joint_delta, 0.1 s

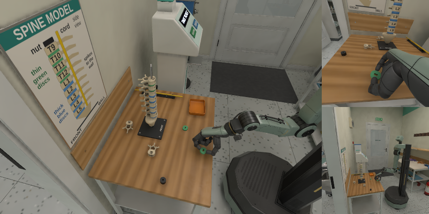R joints -48 -2 117 -10 -71 55, 436 390 45, -1 48 -88, 100 3 1, 13, tips 22 33 128, 23 78 130, 8 53 81, -13 50 73. Torso joints 538. Base. Camera 319 886 825, 43 -57 -71, -80 -59 -1

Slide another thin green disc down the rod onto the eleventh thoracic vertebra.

R522548537532418458498t500501499i501497499m500500501r500500500 B500500500
